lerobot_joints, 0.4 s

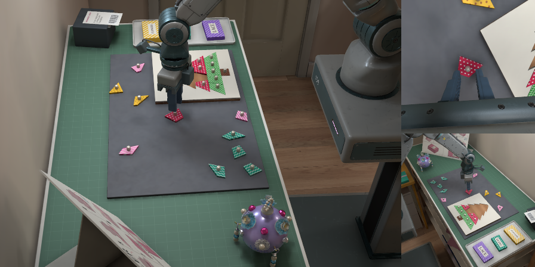R joints -10 37 -7 104 6 40 23, 567 39 54, -1 -1 -100, -40 -91 1, 25. Torso joints 546. Camera 600 1119 924, -7 -74 -67, -100 7 3
{"j1.pos": -10.0, "j2.pos": 37.4, "j3.pos": -7.2, "j4.pos": 103.6, "j5.pos": 6.0, "j6.pos": 39.9, "j7.pos": 23.5, "grip.pos": 22, "t1.pos": 546.4}

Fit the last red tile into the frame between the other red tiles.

{"j1.pos": -9.4, "j2.pos": 39.4, "j3.pos": -6.6, "j4.pos": 104.1, "j5.pos": 6.7, "j6.pos": 36.7, "j7.pos": 22.8, "grip.pos": 22, "t1.pos": 546.4}
